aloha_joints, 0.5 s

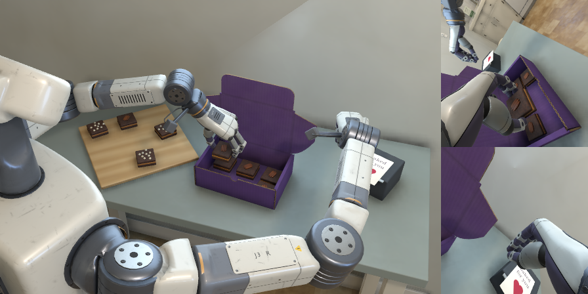R joints 76 37 -73 61 89 -36 -16, 784 -215 986, 30 17 -94, 80 49 34, 0, tips 15 42 124, 21 53 126, 4 52 125, -13 51 121, -28 53 109. L joints 70 30 -69 92 72 -61 -22, 605 32 947, 25 7 -97, -26 97 0, 48, tips 15 -15 125, 24 -78 126, 6 -78 125, -10 -41 63, -21 -39 57. Torso joints 685. Camera -180 -611 1835, 58 48 -66, 63 -77 -1
[1.214, 0.521, -1.206, 1.608, 1.248, -1.066, -0.390, 0.50, 0.015, -0.015, 0.125, 0.024, -0.078, 0.126, 0.006, -0.078, 0.125, -0.010, -0.041, 0.063, -0.021, -0.039, 0.057, 1.332, 0.645, -1.270, 1.059, 1.555, -0.633, -0.278, 0.00, 0.015, 0.042, 0.124, 0.021, 0.053, 0.126, 0.004, 0.052, 0.125, -0.013, 0.051, 0.121, -0.028, 0.053, 0.109, 0.685]

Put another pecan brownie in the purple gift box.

[1.114, 0.512, -1.238, 1.564, 1.175, -0.967, -0.418, 0.46, 0.015, -0.018, 0.124, 0.024, -0.078, 0.125, 0.006, -0.078, 0.125, -0.010, -0.041, 0.063, -0.021, -0.039, 0.057, 1.331, 0.644, -1.269, 1.057, 1.556, -0.633, -0.280, 0.00, 0.015, 0.046, 0.123, 0.021, 0.050, 0.124, 0.004, 0.051, 0.125, -0.013, 0.051, 0.121, -0.028, 0.053, 0.109, 0.685]
